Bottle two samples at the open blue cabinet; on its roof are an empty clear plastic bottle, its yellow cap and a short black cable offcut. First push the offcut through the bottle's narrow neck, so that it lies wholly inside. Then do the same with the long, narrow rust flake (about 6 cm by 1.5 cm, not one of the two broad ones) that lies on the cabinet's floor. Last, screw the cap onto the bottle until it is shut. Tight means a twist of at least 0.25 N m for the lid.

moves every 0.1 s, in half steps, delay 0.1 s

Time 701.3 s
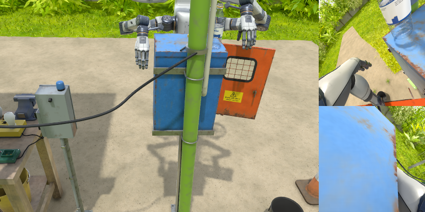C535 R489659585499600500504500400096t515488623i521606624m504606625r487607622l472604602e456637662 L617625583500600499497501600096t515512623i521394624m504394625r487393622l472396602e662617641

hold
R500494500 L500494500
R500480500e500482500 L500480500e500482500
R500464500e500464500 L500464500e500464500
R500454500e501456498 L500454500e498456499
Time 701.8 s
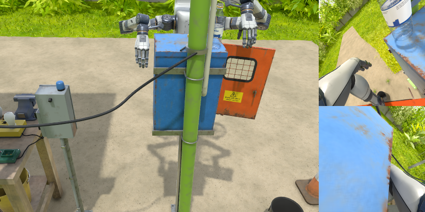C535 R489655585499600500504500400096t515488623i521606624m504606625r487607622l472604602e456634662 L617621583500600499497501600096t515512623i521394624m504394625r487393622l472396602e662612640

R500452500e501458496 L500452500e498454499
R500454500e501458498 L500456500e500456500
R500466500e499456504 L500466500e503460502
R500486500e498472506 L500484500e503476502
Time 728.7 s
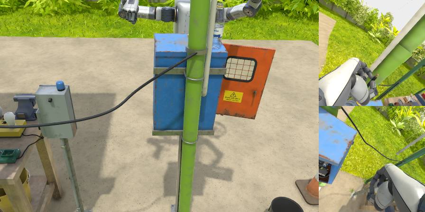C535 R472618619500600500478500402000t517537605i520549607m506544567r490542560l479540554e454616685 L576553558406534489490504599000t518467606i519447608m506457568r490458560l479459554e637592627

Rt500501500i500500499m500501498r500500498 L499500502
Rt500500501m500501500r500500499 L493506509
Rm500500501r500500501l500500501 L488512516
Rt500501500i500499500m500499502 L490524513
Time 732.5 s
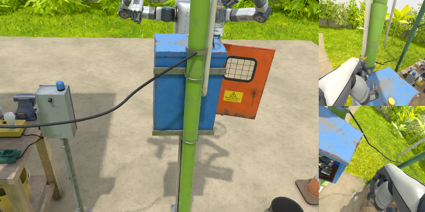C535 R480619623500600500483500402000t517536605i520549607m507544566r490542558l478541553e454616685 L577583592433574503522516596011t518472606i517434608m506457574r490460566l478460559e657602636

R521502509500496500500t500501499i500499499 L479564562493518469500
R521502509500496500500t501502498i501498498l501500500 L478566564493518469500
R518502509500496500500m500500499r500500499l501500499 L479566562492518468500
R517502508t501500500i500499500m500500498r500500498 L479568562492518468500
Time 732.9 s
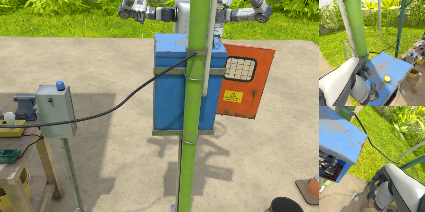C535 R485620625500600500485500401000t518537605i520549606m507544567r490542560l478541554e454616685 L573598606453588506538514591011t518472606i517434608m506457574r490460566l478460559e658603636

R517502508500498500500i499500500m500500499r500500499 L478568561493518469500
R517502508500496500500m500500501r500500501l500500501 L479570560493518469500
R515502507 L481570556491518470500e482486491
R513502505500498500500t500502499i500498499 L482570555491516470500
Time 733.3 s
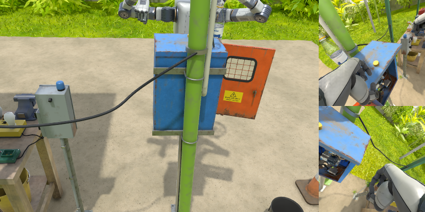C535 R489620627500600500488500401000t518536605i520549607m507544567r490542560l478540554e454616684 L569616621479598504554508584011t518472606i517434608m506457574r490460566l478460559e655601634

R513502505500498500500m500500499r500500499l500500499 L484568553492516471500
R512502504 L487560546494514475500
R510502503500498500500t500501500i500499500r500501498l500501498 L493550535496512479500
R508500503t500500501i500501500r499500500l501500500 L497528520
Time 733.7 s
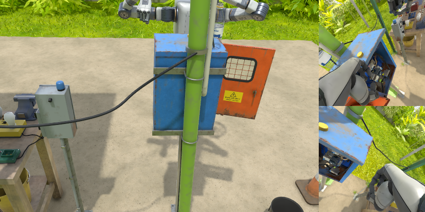C535 R492621628500600500489500401000t518536605i520548607m507544566r490542559l478541553e454616683 L568630631499600500563501577011t518472606i517434608m506457574r490460566l478460559e648598630

Rt500500501i500500499m500500501r500500501l501500501 L499508507500502497500
Rt500501500i500500499
Rt500502499i500498499
Rm499500500r500500499l500500499
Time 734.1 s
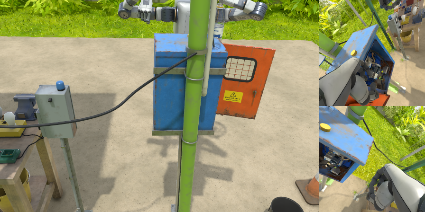C535 R492620628500600500489500401000t518536606i520549606m507544567r490542560l479541554e454616683 L568631632500600500564500577011t518472606i517434608m506457574r490460566l478460559e648598630

R498504499t500502499m500500499 L498504499
R500512500t500500499i500499500e500512500 L500510500e502510501
R500520500m500500501r500500501l500500501e500522497 L500520500e502518501
R500526500e500530497 L500526500e502526501
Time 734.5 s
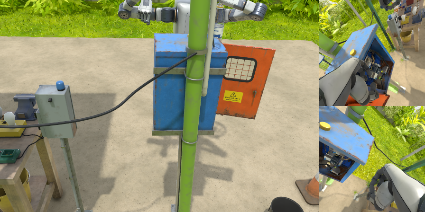C535 R492623628500600500489500401000t517536605i520549607m507544566r490542559l478541553e454619683 L568633632500600500564500577011t518472606i517434608m506457574r490460566l478460559e648600630

R500532500t500501500e500536500 L500534500e500534500
R500542500t500502500i500498499m500501500r500500499l501500500e501540506 L500540500e500540500
R500548500m500501499l501500499e501542511 L500546500e501544498
R500548500m500501498r500500498e501542511 L500548500e501544498
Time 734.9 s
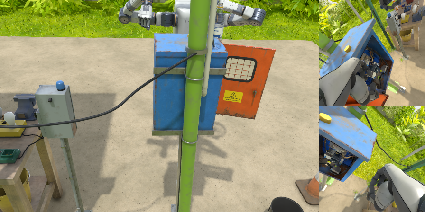C535 R492632628500600500489500401000t517536606i520549607m507544566r490542559l479541554e454627685 L568642632500600500564500577011t518472606i517434608m506457574r490460566l478460559e648609630

R500540500t501500500i500500499m500500499e499540504 L500542500e500540500
R500542500m500500501r500500501e500540503 L500542500e500542500
R500542500m500499502l500500501e500542500 L500542500e500542500
R500542500e500544500 L500542500e500542500
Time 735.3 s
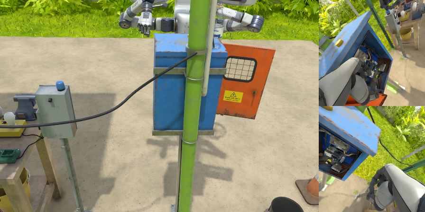C535 R492642628500600500489500401000t518536606i520549606m507544567r490542559l479541553e454636685 L568652632500600500564500577011t518472606i517434608m506457574r490460566l478460559e648618630

R500540500t500502499i500498499e500542500 L500540500e500540500
R500538500m500500499r500500499e500540500 L500538500e500540500
R500540500m500501498l500500499e500542500 L500540500e500540500
R500540500t499500500i500500501m500501499e500542497 L500540500e500540500
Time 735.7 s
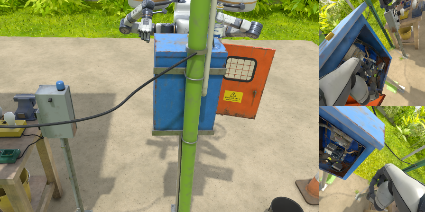C535 R492651628500600500489500401000t518537605i520549606m507544566r490542559l478540554e454645685 L568661632500600500564500577011t518472606i517434608m506457574r490460566l478460559e648627630

R500538500t499500500m500500501r499500500l501500500e500540497 L500538500e500538500
R500538500t500500499r500500501e500540500 L500538500e500538500
R500538500t501500500l500500501e500538500 L500538500e500538500
R500538500t501502499i501498498e500538500 L500538500e500538500
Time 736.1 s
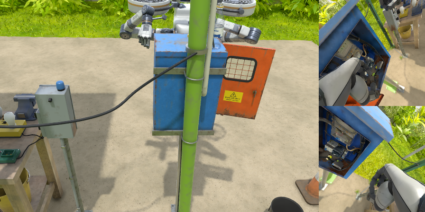C535 R492659628500600500489500401000t518536605i520549607m507544567r490542559l479540554e454654685 L568669632500600500564500577011t518472606i517434608m506457574r490460566l478460559e648635630

R500538500i500498498m500500499r500500499l500500499e500538500 L500538500e500538500
R500540500m500500498e500540503 L500540500e500540500
R500540500r499501498l500501499e500542500 L500540500e500540500
R500540500t499500500i500500501r499500500e500540500 L500540500e500540500
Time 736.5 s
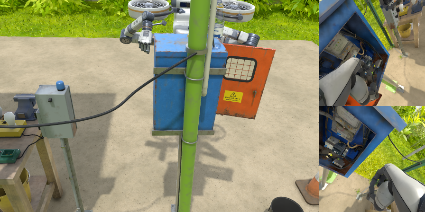C535 R492668628500600500489500401000t518536605i520549606m507544565r490542558l478541553e454662685 L568678632500600500564500577011t518472606i517434608m506457574r490460566l478460559e648644630

R500538500t499500500m500500501r500500501l500500501e500538500 L500538500e500538500
R500538500t500500501m500500502l501499501e500540500 L500540500e500540500
R500538500t500502499i500498498l501499501e500540497 L500538500e500540500
R500540500t501502499m499500500l501500500e500542497 L500538500e500540500
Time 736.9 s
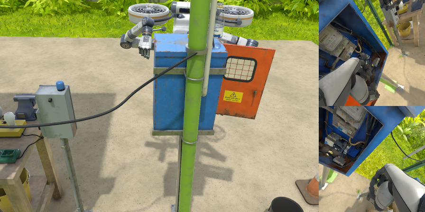C535 R492677628500600500489500401000t517536606i520549607m507544567r490542559l479540554e454671685 L568687632500600500564500577011t518472606i517434608m506457574r490460566l478460559e648653630

R500540500m500500499r500500499l500501499e500542500 L500540500e500540500
R500540500t501500500i500500501e500540500 L500540500e500540500
R500542500i500500501e500542503 L500542500e500540500
R500540500m500500501r500500501l500499501e500540500 L500540500e500540500
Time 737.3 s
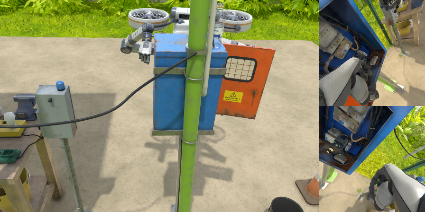C535 R492687628500600500489500401000t518536606i520549607m507544566r490542559l478541553e454680685 L568697632500600500564500577011t518472606i517434608m506457574r490460566l478460559e648662630

R500540500t500501500i500499499e500540500 L500540500e500540500
R500536500t500502499i500498498r499500500e500540497 L500536500e500538500
R500530500m500500499l501501499e500538490 L500530500e499534502
R500522500t500501500i500500499r500500498e500532484 L500522500e499528502
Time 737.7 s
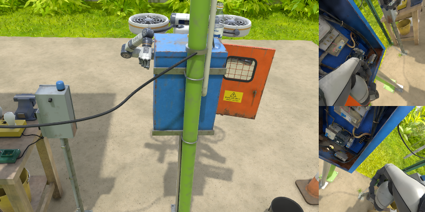C535 R492694628500600500489500401000t518536605i520549606m507544567r490542559l478540554e454689684 L568704632500600500564500577011t518472606i517434608m506457574r490460566l478460559e648670630

R500514500r501500500l501500500e500522490 L500514500e497518500
R500506500m500500501r500500501e500508500 L500506500
Ri500499500l500499501e500500503
R500502500t500502499i500498499r499500500 L500502500
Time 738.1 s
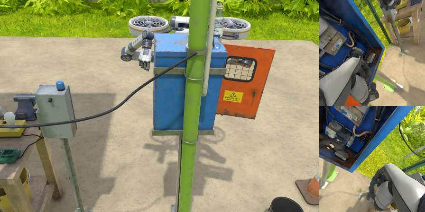C535 R492695628500600500489500401000t518536606i520549607m507544567r490542559l478540554e454691683 L568705632500600500564500577011t518472606i517434608m506457574r490460566l478460559e648673630

Rm500500499r500500499l500501499
Rm500501498r500501498
Rt500499500i500499500m500500499r500500499
Rm499500501r500500501l501500501 Lt510495502i499491505m500500502
Lt533479500i499469510m498492529r500502513l501501505
